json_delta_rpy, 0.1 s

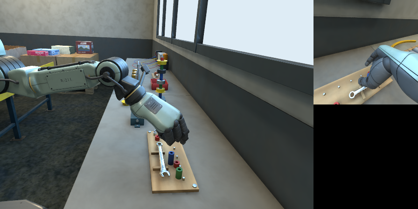R 766 -181 97, 36 31 -88, 64 -77 0, 32, tips 19 21 149, 20 92 150, 8 52 89, -13 48 80. Camera 621 -691 394, 16 92 -35, 99 -16 5

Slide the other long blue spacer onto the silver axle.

{"arm": {"position": {"x": -0.7, "y": -7.3, "z": -3.1}, "grip": 0.29}}
